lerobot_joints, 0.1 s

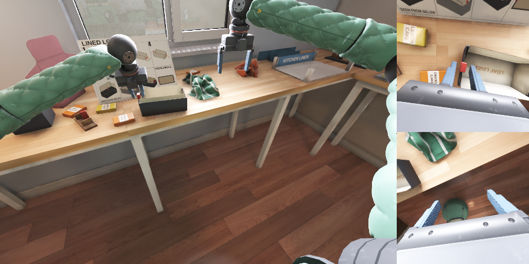R joints 107 56 -89 102 -78 102 48, 756 -338 191, 0 0 -100, 0 -100 0, 109. L joints 82 32 -69 104 -114 99 65, 833 65 92, 38 0 -93, 0 -100 0, 31. Torso joints 495. Base. Camera 145 -24 414, 74 -20 -64, -26 -97 0
{"right_j1.pos": 106.6, "right_j2.pos": 56.0, "right_j3.pos": -88.7, "right_j4.pos": 102.0, "right_j5.pos": -77.9, "right_j6.pos": 102.3, "right_j7.pos": 47.7, "right_grip.pos": 100, "left_j1.pos": 82.2, "left_j2.pos": 32.2, "left_j3.pos": -69.2, "left_j4.pos": 103.6, "left_j5.pos": -114.2, "left_j6.pos": 98.5, "left_j7.pos": 64.8, "left_grip.pos": 28, "t1.pos": 495.0, "forward.pos": 0.0, "left.pos": 0.0, "turn_left.pos": 0.0}

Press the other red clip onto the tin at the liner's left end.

{"right_j1.pos": 106.5, "right_j2.pos": 56.0, "right_j3.pos": -88.7, "right_j4.pos": 102.0, "right_j5.pos": -77.9, "right_j6.pos": 102.2, "right_j7.pos": 47.7, "right_grip.pos": 100, "left_j1.pos": 82.9, "left_j2.pos": 32.3, "left_j3.pos": -68.8, "left_j4.pos": 103.4, "left_j5.pos": -113.4, "left_j6.pos": 99.2, "left_j7.pos": 64.5, "left_grip.pos": 28, "t1.pos": 495.1, "forward.pos": 0.0, "left.pos": 0.0, "turn_left.pos": 0.0}
